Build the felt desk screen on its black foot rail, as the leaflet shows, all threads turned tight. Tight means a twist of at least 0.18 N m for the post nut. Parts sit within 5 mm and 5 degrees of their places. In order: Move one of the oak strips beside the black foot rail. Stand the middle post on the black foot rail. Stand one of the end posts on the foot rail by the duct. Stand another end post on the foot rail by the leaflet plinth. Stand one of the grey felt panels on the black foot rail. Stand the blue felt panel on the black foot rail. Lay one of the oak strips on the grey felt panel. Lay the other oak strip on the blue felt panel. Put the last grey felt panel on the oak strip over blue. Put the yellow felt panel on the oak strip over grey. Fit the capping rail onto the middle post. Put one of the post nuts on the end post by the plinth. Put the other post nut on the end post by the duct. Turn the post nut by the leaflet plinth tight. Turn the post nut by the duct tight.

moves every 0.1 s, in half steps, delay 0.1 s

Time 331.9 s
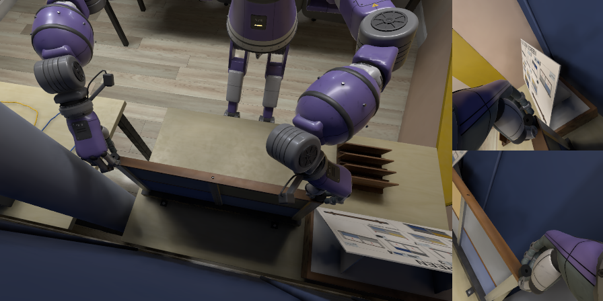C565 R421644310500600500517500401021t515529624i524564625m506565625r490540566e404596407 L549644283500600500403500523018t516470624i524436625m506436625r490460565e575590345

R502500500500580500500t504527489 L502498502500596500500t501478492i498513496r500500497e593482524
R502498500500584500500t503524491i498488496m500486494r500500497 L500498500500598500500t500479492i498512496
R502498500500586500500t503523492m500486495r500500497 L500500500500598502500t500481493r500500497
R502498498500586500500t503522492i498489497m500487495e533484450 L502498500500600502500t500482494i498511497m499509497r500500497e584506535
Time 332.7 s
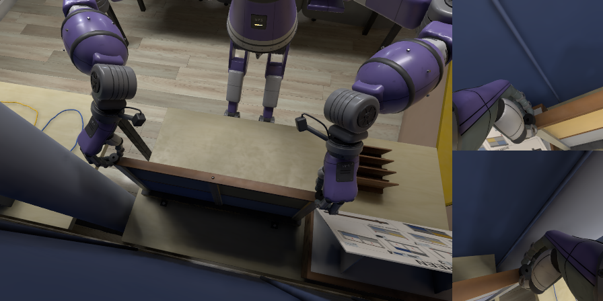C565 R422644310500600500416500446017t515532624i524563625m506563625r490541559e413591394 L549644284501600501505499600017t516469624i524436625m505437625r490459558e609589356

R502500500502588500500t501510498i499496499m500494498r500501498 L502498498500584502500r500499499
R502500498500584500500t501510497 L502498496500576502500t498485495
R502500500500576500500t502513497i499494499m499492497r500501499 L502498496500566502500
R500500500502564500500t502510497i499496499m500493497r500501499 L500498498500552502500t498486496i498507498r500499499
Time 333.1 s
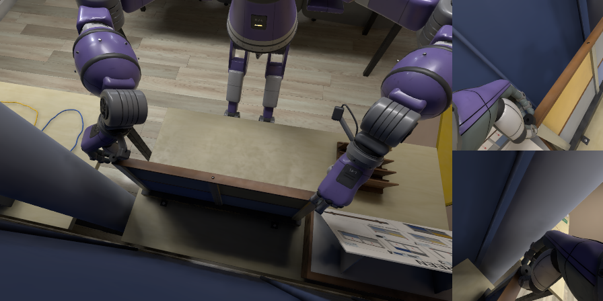C565 R422644310500600499400500507018t515531624i524564625m506563625r490542557e426591381 L550644284501600500563499578017t516469624i524437625m506436625r490458556e613593359

R500500500502540500500t502508498i499497499m500494498 L500498500498532500500t499487496
Rt501506498m500495498
R500500502i499498499 L500500502500502500500
Lt499488496i499507498m500506498
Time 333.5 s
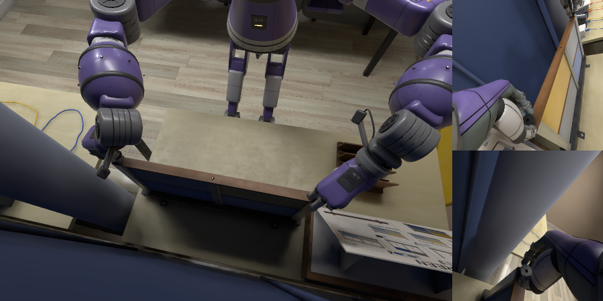C565 R422644310500600500407500537018t515530624i524564625m506563625r490543556e434594375 L550644283500600500580500560017t515469624i524437625m506436625r490457555e612596357

Rt501509498i499497499 L500498500
Rt501508498 Lt499491497i499505498m500504498
R500500500500498500500t500503500i500499500m500499500 L500498500500496500500t500497499i499502499m500502499
R500500500500492500500t500499500i500501500m500501500 L500500500500492500500t500501500i500499500m500499500
R500500500500476500500t500498500i500502500e478488517 L500500500500478500500t500501500i500499500
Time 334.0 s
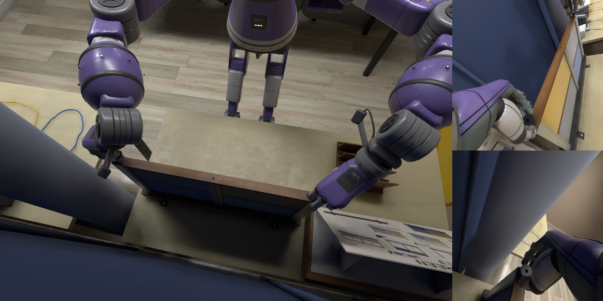C565 R422644310500600500407500536019t515530624i523564625m506563625r490543556e434594375 L550644284500600500580500561018t515470624i524437625m506436625r490457555e612596357

R500500500500458500500t500498500i500502500m500502500 L500500500500458500500t500501500i500498500m500498500e509476509
R500500502500432500500t500497500i500503500m500503500 L500498502500436500500t500502500i500497500m500497500
R500500502500410500500m500503500 L498498502500422500500t500503500i500497500m500497500
R498502502500396498500i500501500 L498502502502406500500t500502500e485488492
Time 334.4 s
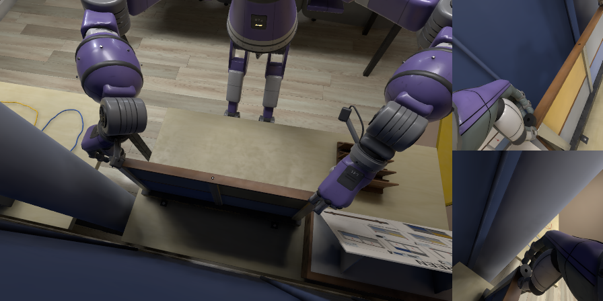C565 R422644310499600500400499507024t515528624i524567625m506566626r490543556e427591380 L550644284500600500560500580023t515472624i524434625m506434625r490457555e613592359

R498498500500394498500t500499500m500502500r500499503 L498500500500398500500t500502500r500501503
R498498500500392498500t500499500r500498506e435502580 L498500498500392500500i500499500r500501505
R500498500498392498500i500501500r500498508 L498498498500390500500r500501505
R498500502498392498500r500498506 L498500498500386498500r500501505
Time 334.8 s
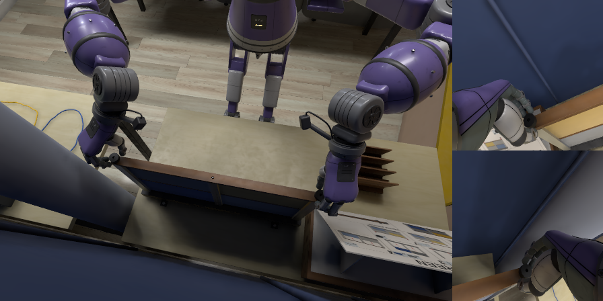C565 R422644310500600501423500436027t515526624i524568625m506568625r490542558e411591396 L550644284500600501492499600027t515474624i524432625m506432625r490458558e607589356

R498500500500396498500r500499504e468514552 L498500498500388498500r500501505e399488463
R496500498500400498500r500500503 L498502500502388500500r500501505
R498498498498408498500 L498500500502390500500e392504474
R498500498498418498500r500500501 L498504502502396498500
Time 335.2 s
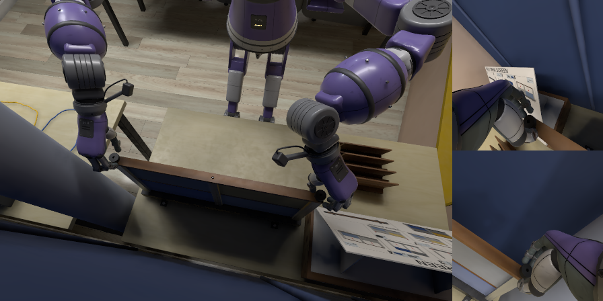C565 R422644311500600501489501401028t515525624i524569625m506569625r490540565e404594407 L550644283499600500423499564028t515475624i524432625m506432625r490459564e588588348

R498498498498432498500 L498500500502408498500
R498500498500456500500 L498502502502438500500
L498502502500476500500
hold
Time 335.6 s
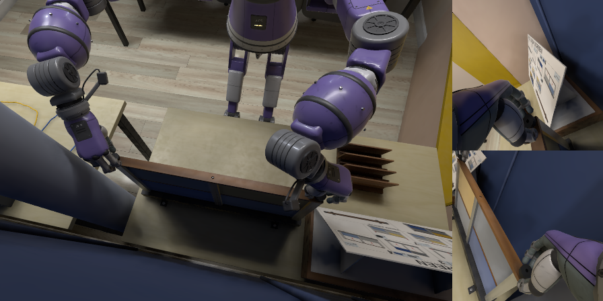C565 R421644310500600500537500407029t515525624i524569625m506569625r490540566e405597406 L549644283499600500400499505028t515475624i524432625m506432625r490459566e569592345

R502498502500500500500
R500500500t500501500m500498500 Lt500499500i500501500m500501500
R498500500500502500500t500505500i500496500m500495500 Lt500496500i500504500m500505500
R498500500500504500500m500495500 L500500500500504500500
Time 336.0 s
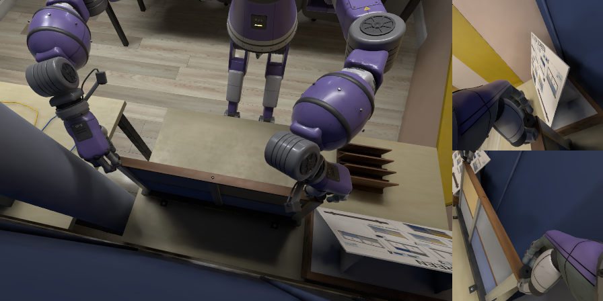C565 R422644310500600500538500407028t515525624i524569625m506569625r490540566e405598405 L549644284500600500400500503028t515475624i524432625m506432625r490459566e568592345

R500500500500504500500m500496500 L502500500i500504500m500504500
R500500500500506500500i500501500m500498499 L502500500500506500500t500499500i499501500m500501500
R500500500500522500500t501510497i499496499m500495498r500500498 L500500500500522500500t501492498i499503499m500504498r500500499
R500500500500542500500t501514496i499495499m500493497r500500497e495482513 L500500500500544500500t501485496i499506498m500507497r500500497e547482505
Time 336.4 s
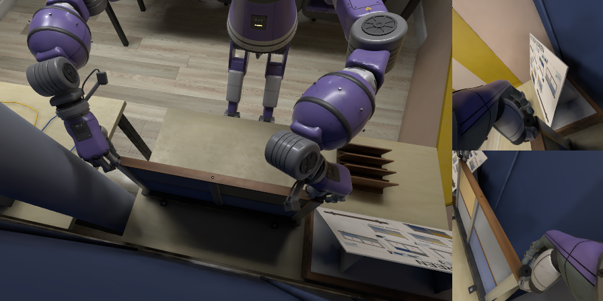C565 R422644310500600500535500406021t515529624i524566625m506564626r490540566e405597406 L549644284500600500400500506021t515472624i524436625m506436625r490459566e569592345

R502500500500560500500t501512497m500494498 L502500500500568500500i499507498
R502500500500572500500t502513496i499493498m500492497r500500497 L502498502500588500500t500484495i499508498m500508497r500500497
R502500500500578500500t503515495i499492498r500500497 L502498502500596500500t501482494i498510497m499509497r500500497e595480523
R502500500500582500500t503516495i499491498m500491497 L500500500500598502500t501480493m499509496
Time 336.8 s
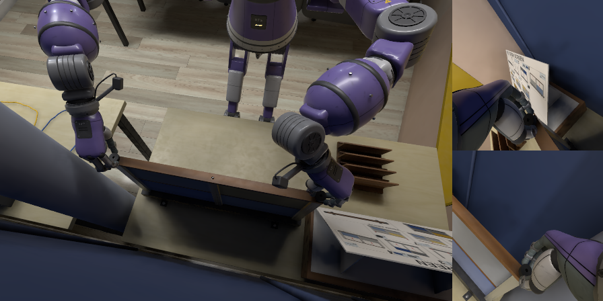C565 R421644310500600500496500400018t514531624i523565625m506563625r490540563e404594407 L549644284500600500413500550018t516469624i524436625m506437625r490459563e583588347

R502500500500586500500t503518494i499491497m500491496r500500497 L500500500500600502500t501479493i498511497m499510496r500500497
R502500500500586500500t503519494i499490497m499490496e531480452 L500498500500598500500t501477492i499513496m500511496r500499497
R502500498500590500500t503518494i499491497m499491496r500501497 L502498500500600500500t500478492
R502500498500588500500 L502500500500598502500t500480493i499512496m500510496r500499497e564512533
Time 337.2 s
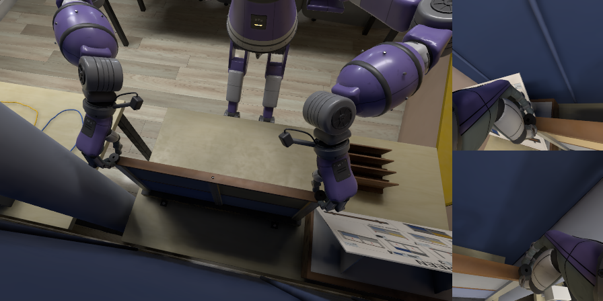C565 R422644310500600500439500421017t515532624i524564625m506563625r490540559e408591401 L549644284501600500468500595016t516469624i523436625m505438625r490459559e602588353

R502500498502586500500t503516495i499492498m500493497r500501498 L502500500500594502500t499483494i498509497m500509496
R500500500502588500500i499493498r500501498 L502498498500590502500t499485495i498508498m500507497r500499498
R502500500502590500500t503515495r500501499 L502500498500584502500t498487496i498507498
R502500500502588500500m500494498r500502499 L502500498500580502500t498488496i499506498m501506497
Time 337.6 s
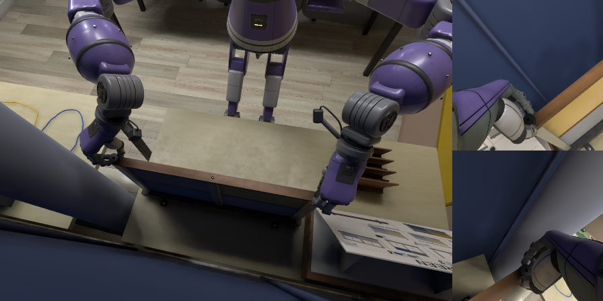C565 R422644310500600500404500472017t515532624i524564625m506562625r490542557e418590388 L550644284501600500536499593016t516469624i524437625m505438625r490458556e613591359

R502500500502580500500t503514496e568508444 L502500498500570500500t498489497m501506498
R502500500500570500500 L502500498500556500500t498489497m501505498
R502500500500544500500 L500498498500534500500m500506498
Rt503513496i498493498 L500498500500516500500t498492497i499504499m500504498
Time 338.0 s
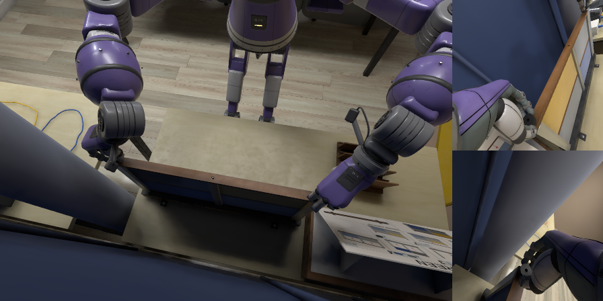C565 R422644310500600500404500529017t515531624i524564625m506563625r490543556e432592376 L550644284500600500576500564017t515470624i524437625m506437625r490457556e612596358

R500500500500502500500i498494498 Lt499492498m500504499
Rm500494498
Lt499490497m500505498
Rt502511497m500495498 Lt499492498i499504499m500504498
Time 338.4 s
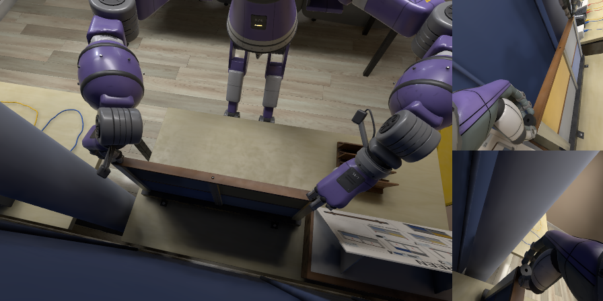C565 R422644310500600500407500537018t515531624i523565625m506563625r490543556e434592375 L550644284500600500581500559018t515470624i524437625m506437625r490457556e612597357

R500500500500498500500t501505499i500497499m500498499 L500500500500498500500t500497499i499502499m500502499
R500500500500494500500t500499500i500501500m500501500 L500500500500494500500t500501500i500499500m500499500
R500500500500480500500t500499500 L500500500500480500500t500501500m500499500e504486504
R500500500500462500500t500498500i500502500m500502500 L500500500500462500500t500502500i500498500m500498500
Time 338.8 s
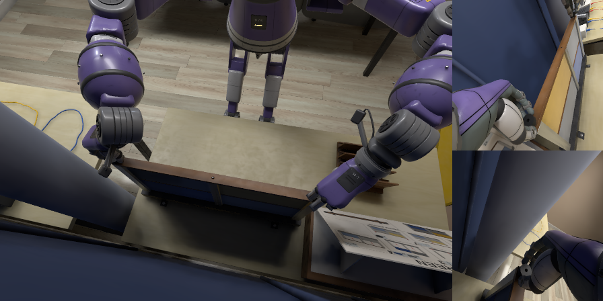C565 R422644310500600500406500534020t515530624i524566625m506564625r490543556e434592375 L550644284500600500578500562020t515471624i524436625m506436625r490457556e612597357

R498500502500440500500t500498500i500502500m500502500 L498500502500444500500t500502500i500498500m500497500
R498500502500420500500t500497500i500503500m500503500e434484556 L498500502500430500500t500503500i500497500m500497500
R498500502500410500500 L498498500500420500500
R500500502500406500500i499500500 L498500500500414500500m500498500r500501503
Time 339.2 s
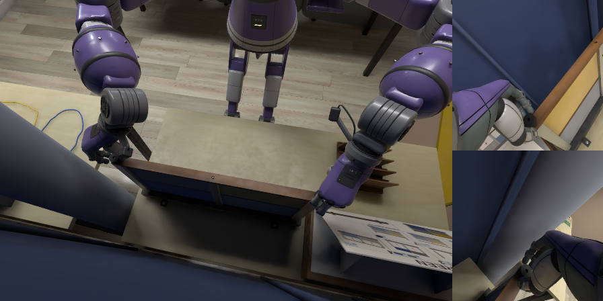C565 R422644310500600500401500487025t515527624i524569625m506566625r490543556e424590383 L550644284501600500546499589026t515474624i524433625m506433625r490457556e613592359

R500500500500406500500t500499500i500499500m500502500r500498504e439500567 L498502500500410500500m500498500r500501505e464478482
R498498500500408498500t500499500r500497506 L498500498500406500500i499499500r500501506
R498500500500408498500r500498507 L498498498500402500500r500501506
R498500500500406498500t500499500r500499506 L498500500500400500500r500501505e426486468
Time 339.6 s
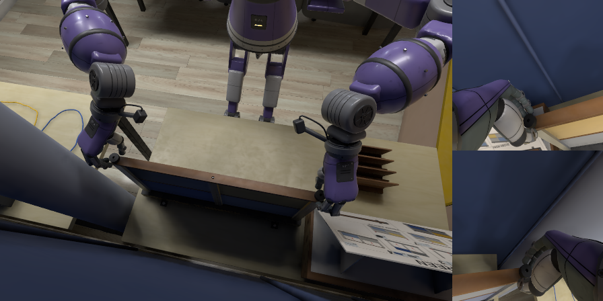C565 R422644310500600500432500427027t515526624i523568625m506568625r490541560e411590397 L550644284500600501481499598028t515475624i524432625m506431625r490458561e607588355

R498500500500408498500t500499500r500500504 L498500500500404500500r500501504
R498500500500412498500r500500503e480512535 L500500500500402500500
R498500500500418498500r500500502 L498502500502402500500
R498500498500420498500 L498502500502402500500e399514475
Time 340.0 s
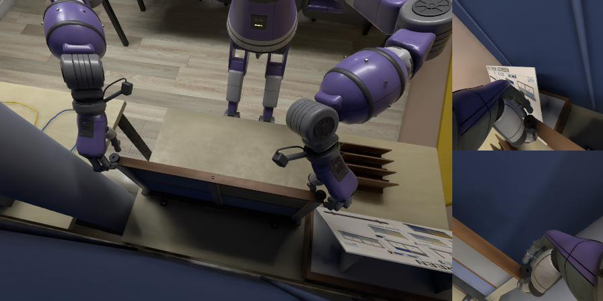C565 R422644311500600500490500400028t515525624i523568625m506569625r490541565e405593407 L550644284499600499422500563028t515475624i523431625m506431625r490460566e590587349

R498500498498430498500 L498502500502410500500
R498500498498442500500 L498502500502420500500
R500502500500466500500 L498504502502452500500
R500500500500486500500 L500500502500482498500
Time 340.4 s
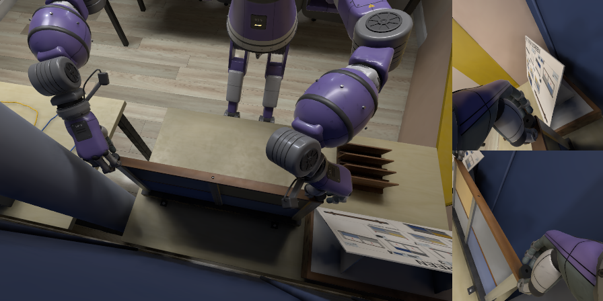C565 R422644310500600500536500407028t515525624i523568625m506569625r490541566e404596406 L549644283499600500400499506028t515475624i523431625m506431625r490460566e571591345

hold
L500500500500500500500
hold
hold
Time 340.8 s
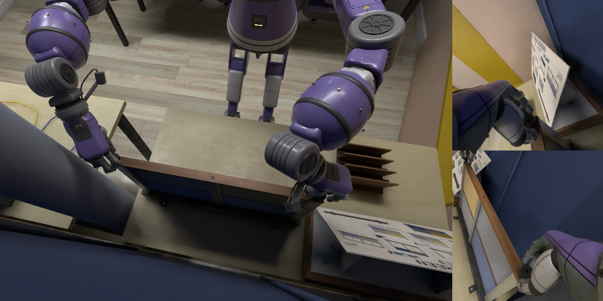C565 R422644310500600499539499408028t515525624i523568625m506569625r490541566e405597405 L549644284500600500400500502028t515475624i523431625m506431625r490460566e568592345

R500500500500502500500t500501500m500498500 L500500500500502500500t500499500i500501500m500502500
R500500500500504500500t500504500i500496500m500495500 L500500500500504500500t500496500i500504500m500505500
R500500500500504500500 L502498500500506500500m500505500
R500500500500508500500t500504500i500496500m500496500 L500500500500508500500t500496500i500504500m500505500
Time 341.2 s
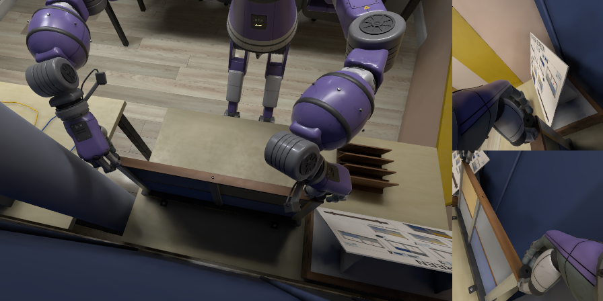C565 R422644310500600500537499407024t515527624i524567625m506566625r490541566e405597406 L549644284500600500400500504024t515473624i523433625m506434625r490460566e568591345

R500500500500526500500i500499500m500499500 L500500500500526500500t501500500i500499500m500501500
R500500500500548500500t501512497i499495499m500494498r500500498 L500500500500548500500t501488497i499505499m500506498r500500499e553482506
R502500502500564502500t501514496i499494498m500493497r500500497 L502500500500574500500t502479493i499510497m500509495r500500497
R502500500500572500500t502515495i499493497m500492496e504476500 L502500500500588500500t502477492i499512496m499511495e589476518
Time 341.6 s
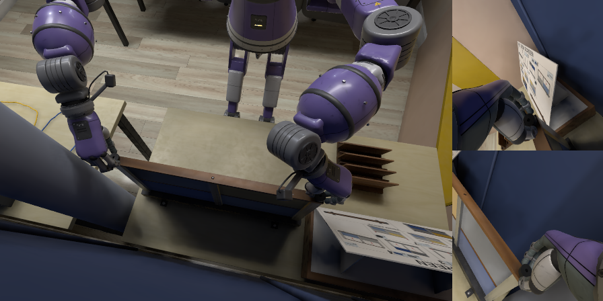C565 R421644310500600500514500401019t515530624i523564625m506564625r490541565e404595407 L549644284500600500404500529018t516470624i523435625m506437625r490460565e575589345

R502500500500580500500t502515495i499492497r500500497 L502500500500598502500r500500497
R502498500500584500500t503516495m499492497r500500497 L500498502500600502500t501478492i498512496m499511496r500500497
R502498500500586500500t503519493i499490497m499490496 L500498502500598502500t501477491i498513496e590500532
R502498498500588500500t504523492i498489497m499489496r500500497 L502498500500600500500t501477492r500500497
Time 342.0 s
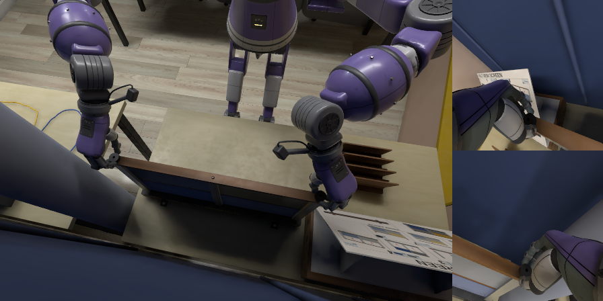C565 R422644311500600500457500410018t515531624i524564624m506563625r490541561e406591405 L549644284500600501447499585016t516468623i524436625m505438625r490460561e594586350

R502498498500586500500t504523491i498488496m500489495e540482443 L502500500500598500500t501479493i498511497m501510496r500500497e572510534
R502498498500588500500t504524491i498487496m500488495r500501497 L502500500500598502500t501481493i498510497m501509496
R502498498500588500500t503523492r500501497 L502500500500594502500t500484495i498509498m501507497r500499498
R502498498500588500500t503521492i498488496 L502500498500588502500t500486496i498508498m500506498r500499498
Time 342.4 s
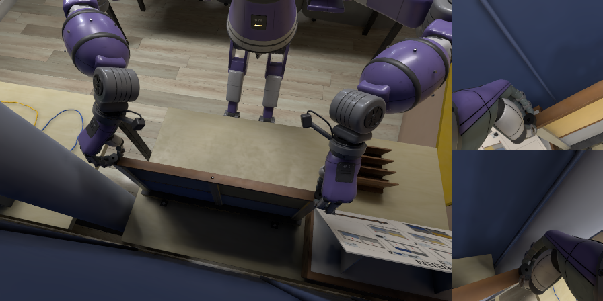C565 R422644310500600499412500453017t515532624i524564625m506562625r490541558e413589394 L550644284501600501516499599016t516468624i524436625m506438625r490460558e609588357

R502498500502588500500t503520493i498489497m500490496r500501498e565502436 L502500498500582502500t499488497i498507498m500505498
R502500500502586500500t502518494i499490497m500491496 L502500498500578502500t499490497i499506498r500499499
R502500500502578500500t502517495i499491498m500492497r500501499 L502500498500566500500t499491497i499505498m500504498
R502500500500566500500t502515495 L500500498500554500500t499492498r499498499
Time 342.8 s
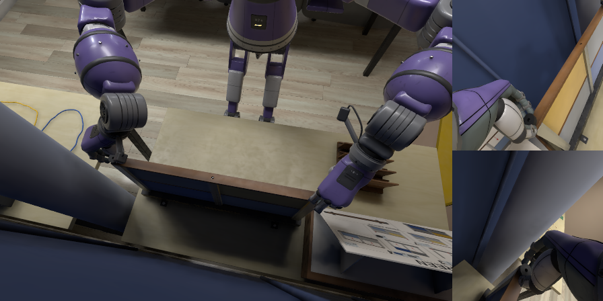C565 R422644310500600500401500513017t515531624i524564625m506562625r490542556e426590381 L550644284500600500568500573017t516469624i524436625m506438625r490458556e613593359

R500500502500540500500t502514496i499492498m499493497r500501500 L500500500500532500500
R500500502t502513496i499493498 Li499505499
R500500502500502500500t502512497i499494498m500494498 L500498502498502500500t499489497i499506499
R500500500t502511497
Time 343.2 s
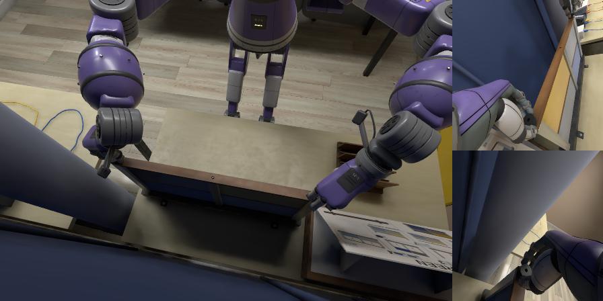C565 R422644310500600500407500537018t515531624i524564625m506562625r490543556e434592375 L550644284500600500581500559018t516470624i524436625m506438625r489456556e611596357

Lt499490497
Rt501509498i499496499m500496499 Lt499493498i499504499m500503499
R500500500500496500500t500503499i500498499m500499499 L500500500500498500500t500498500i500501500m500501500
R500500500500492500500t500499500i500501500m499500500 L500500500500492500500t500501500i500499500m500499500e500486500
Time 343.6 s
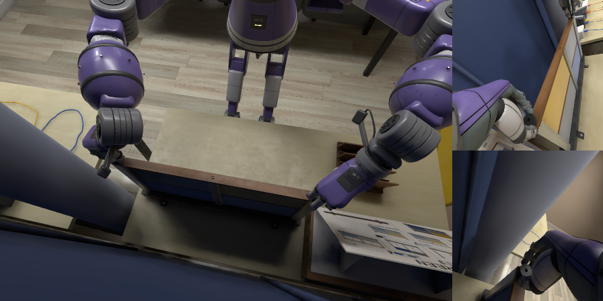C565 R422644310500600500407500537018t515530624i524564625m507563625r490543556e434592375 L550644284500600500581500559018t515470624i524436625m506437625r489456556e612596357

R500500500500476500500t500499500i500501500m500501500 L500500500500476500500t500501500i500499500m500499500e504480504
R500500500500458500500t500498500i500502500m500502500e464484524 L500500500502460500500t500502500i500498500m500498500
R498500502500436500500t500498500i500502500m500503500 L500500500500442500500t500502500i500497500m500497500
R500500502500418500500t500497500i500503500m500504500 L500500500500428500500t500503500i500497500m500497500
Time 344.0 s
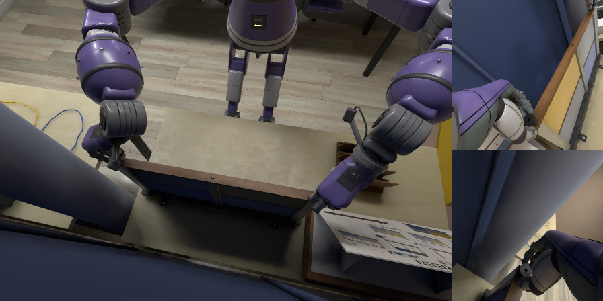C565 R422644310500600500401500515022t515528624i524566625m506564625r490543556e430591378 L550645284500600501567499575022t515472624i524434626m506436625r489456556e613593358

R500500502500408500500 L498498502500418500500
R500498500500408498500t500498500i500501500m500502500r500499503e437492568 L496500502500414500500m500498500r500501502
R498498500500408498500r500498506 L496500498500410500500m500498500r500501505
R498500500500406500500m500501500r500497507 L498500498500404500500
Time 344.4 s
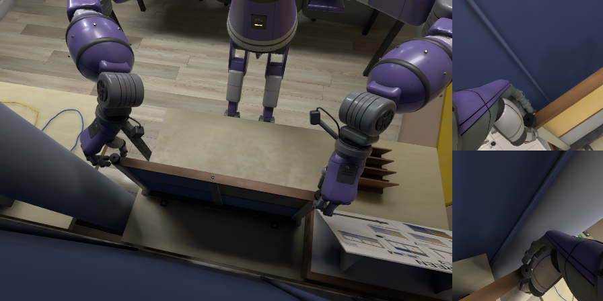C565 R422644310500600500413500451028t515526624i524568625m506568625r490543557e416589390 L550644284500600501513499599027t515474624i524431626m506433625r489457556e611588358

R498502502500406500500r500498506e455512562 L500500500500402500500t500501500r500501505
R498500500500408498500r500499504 L500500500500402500500r501501505e424490466
R498500500500412498500r500500503 L500500498500404498500
R498498498500414498500 L498500498502404498500r500501504e406498470
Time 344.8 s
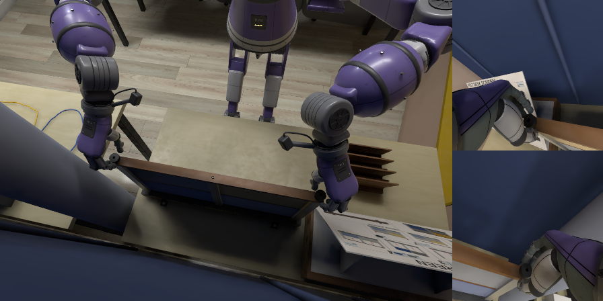C565 R422644310499600500464500407028t515525624i524568625m506569625r490540564e407590403 L550644284499600500445500584028t515475624i524431626m506432625r490459563e598586352

R496502498500418498500 L498502500502404500500r500501502
R496498498498422498500 L498500500500404500500
R498500500498434500500 L498502502502412500500
R500500500500448500500 L498502502502426500500
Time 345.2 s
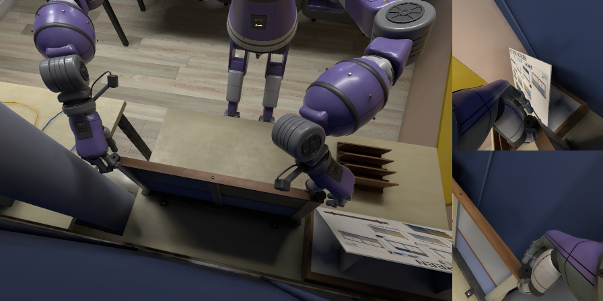C565 R422644310500600500521500402028t515525624i524568625m506569625r490540566e404594407 L549644283500600500405500530029t515475624i524431626m506431625r490459566e579587346

R500500500500468500500 L498502502500454500500
R500500500500488500500
L500500500500498500500
hold
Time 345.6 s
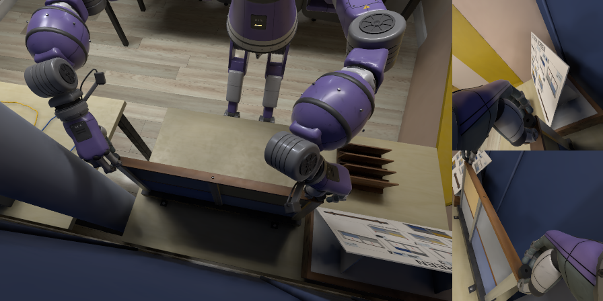C565 R422644310500600499539499408028t515525624i524568625m506569625r490540566e405597405 L549644284499600500400499503029t515475624i524431626m506431625r490460566e568591345

hold
hold
hold
R500500500500502500500t500504500i500496500m500495500 L502500500500502500500t500495500i500506500m500505500
R500500500500504500500 L502500500500504500500
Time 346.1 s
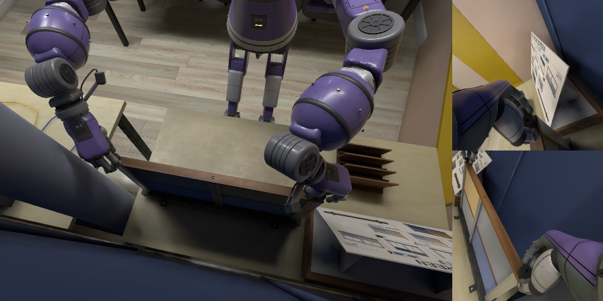C565 R422644310500600500539500408028t515525624i524568625m506569625r490540566e405597405 L549644284499600500400499502029t515475624i524431626m506431625r490460566e568591345

R498502500500506500500t500504500i500496500m500495500 L500500500500506500500m500505500
R498500500500508500500t500501500i499500500m500499500 L500498500500510500500t500497499i499502499m500501499
R500500500500526500500t501512497i499495499m500494498r500500499 L500500500500526500500t501488497i499506498m500505498r500500498e527484503
R500500500500548500500t502518494i499492497m500492496r500500497 L500500500500548500500t502480493i498510496m500509496r500500497
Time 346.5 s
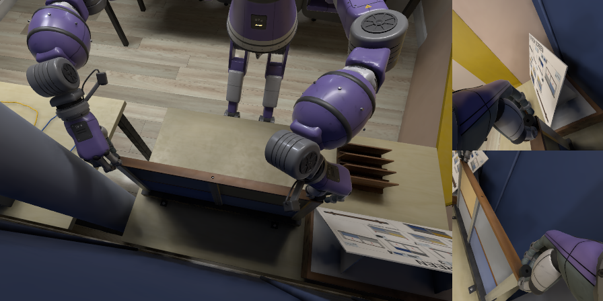C565 R422644310500600500536500407021t515528624i524565625m506565626r490540566e405596406 L549644284500600500400500507020t515472624i524436626m506436625r490460566e569591345

R502500500500564500500t501513496i499494498m500493497e497474512 L500498502500574500500t502477492i498512496m500510496
R502500500500572500500t502513496i499494498m499492496r500500497 L502500500500592500500m500510496r500500497
R502498500500580500500t502515495i499494498m499491496r500500497 L502498500500600500500m500510496r500500497e597480525
R502500500500584500500t503518494i499492498m499490496 L502498500500602502500t501480493
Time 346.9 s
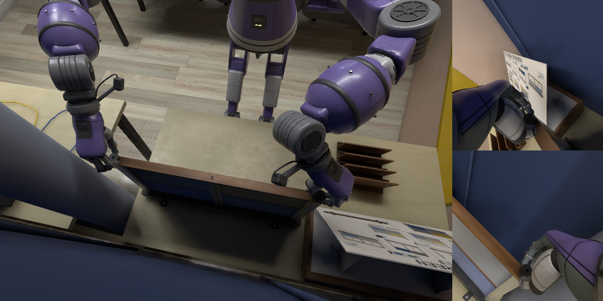C565 R422644310500600500495500400018t515531624i523563625m506564625r490540563e404592407 L549645284500600500415500553016t516469624i523437625m506437625r490459563e584587347

R502498500500588500500t503521493i499491498m500489496r500500497 L500500502500602502500t500482494i499511497m500509496r500500497
R502498498500588500500t503523492i498490497m500488495r500501497e533482450 L500498502500600500500i499510497e585506537
R502500498500588500500t503523491i498489496m500487494 L502498500500600500500t500483495m500508497r500499497
R500500498500588500500t503521492i498491497m499488495r500501497 L502500498500598502500t500485495i498508497
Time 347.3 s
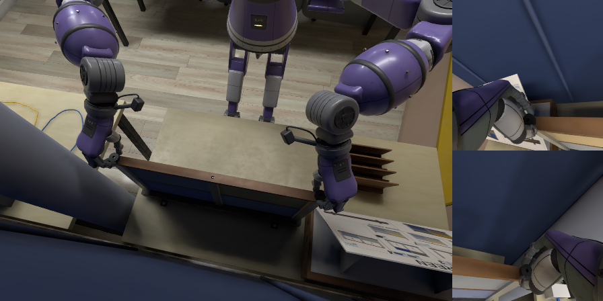C565 R422644310500600500437500422017t515531624i524563625m506564625r490541559e409589400 L549645284501600500474500597016t516469624i524438625m506437625r490459559e603586354

R500500500500588500500t503519493i499492497m499489495r500501498e555492435 L502500498500596502500t499486496i498508498m500507498r500499498e549520525
R502500500500588500500t503518494 L502498498500592502500t499487496i498507498m500506498r500499498
R500498500500590500500t502514495i499494498m500491496r500501499 L502500498500586502500i499507498
R500500498502586500500t502516495i499493498r500501499 L502500498500576502500t499488496r500499499
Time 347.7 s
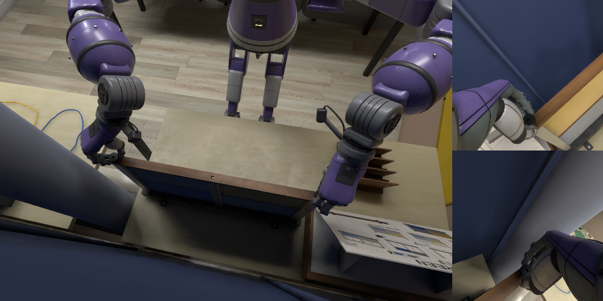C565 R422644310500600500403500475017t515531623i524563625m506564625r490542556e419588387 L550645284501600500542499591017t516469624i524437625m506437625r490458557e612590359

R502500498502578500500t502514496i499494499m500492497 L502498498500566502500t499489497i499506498m500506498
R502500500500566500500t502513496i499495498 L502500498500556500500
R500500502500538502500t502515495i499494498e537504476 L500500500500532500500m500505498
Rt502511497i499496499m500493498
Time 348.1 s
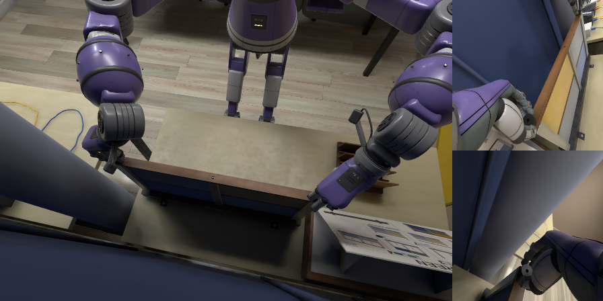C565 R422644310500600500405500532018t515531624i524563625m506564625r490543555e433591376 L550645283500600500580500560017t515470624i524437625m506437625r490457556e612595357

R500498502500502500500
Rt502512497i499495499m499492497
R500500500
Rt501509498i499496499m500495498 Lt500491498i499504499m500504499
